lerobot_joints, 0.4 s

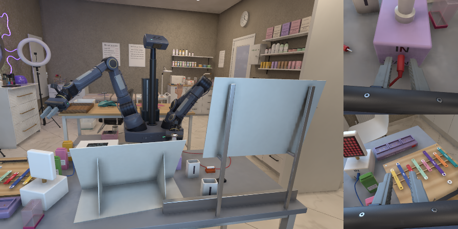R joints 9 5 -51 100 74 25 84, 407 -638 273, 76 -40 -52, -47 -88 0, 27. L joints 2 48 24 131 28 -52 131, 475 40 55, 75 -24 -62, -30 -95 0, 27. Torso joints 479. Base. Camera 1492 -288 545, -93 28 -25, 28 96 4
{"right_j1.pos": 8.8, "right_j2.pos": 4.9, "right_j3.pos": -51.2, "right_j4.pos": 99.9, "right_j5.pos": 73.6, "right_j6.pos": 24.5, "right_j7.pos": 84.3, "right_grip.pos": 24, "left_j1.pos": 1.6, "left_j2.pos": 48.3, "left_j3.pos": 23.9, "left_j4.pos": 130.8, "left_j5.pos": 28.1, "left_j6.pos": -51.9, "left_j7.pos": 131.2, "left_grip.pos": 24, "t1.pos": 479.3, "forward.pos": 0.0, "left.pos": 0.0, "turn_left.pos": 0.0}

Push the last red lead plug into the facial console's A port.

{"right_j1.pos": 6.6, "right_j2.pos": -1.1, "right_j3.pos": -50.8, "right_j4.pos": 103.6, "right_j5.pos": 64.5, "right_j6.pos": 21.4, "right_j7.pos": 89.7, "right_grip.pos": 24, "left_j1.pos": 3.3, "left_j2.pos": 42.0, "left_j3.pos": 25.1, "left_j4.pos": 134.3, "left_j5.pos": 28.7, "left_j6.pos": -47.1, "left_j7.pos": 129.9, "left_grip.pos": 24, "t1.pos": 479.4, "forward.pos": 0.1, "left.pos": 0.0, "turn_left.pos": 0.0}
